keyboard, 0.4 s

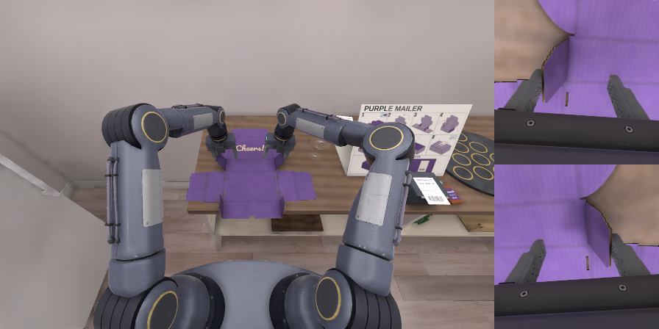R 119 648 543, -12 99 0, 99 12 1, 75. L -91 648 542, 12 99 0, 99 -12 2, 75. Base. Head 0 52. Camera 1512, 0 79 61, 100 0 0

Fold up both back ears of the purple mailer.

R> a31 r5 j7 x9 L> d31 r5 l7 x9
